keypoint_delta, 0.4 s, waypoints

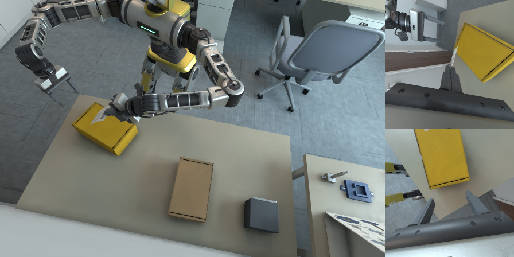R -469 738 523, 26 95 -16, -50 -1 -87, 75. L -261 664 408, -83 55 14, 52 83 -19, 0. Base. Camera 916, 8 88 47, 100 -9 0

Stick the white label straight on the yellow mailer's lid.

R500500500500500500500500500 L434542503522509545522510549 B500500500
